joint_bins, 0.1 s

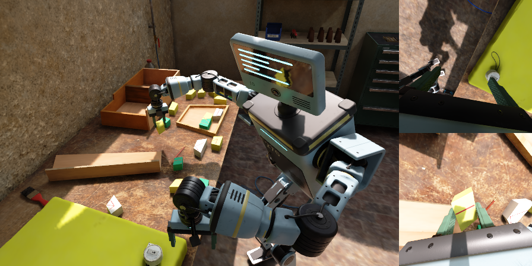R joints 134 81 -116 69 -84 82 81, 435 -674 163, -1 1 -100, -100 8 1, 45. L joints 124 30 -84 74 92 -100 104, 604 204 284, 0 1 -100, 87 -50 0, 110. Torso joints 390. Base. Camera 767 652 1007, -33 -76 -56, -90 43 -3

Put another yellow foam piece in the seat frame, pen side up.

128 128 128 127 128 128 127 101 128 128 128 128 128 128 128 255 128 128 128 127
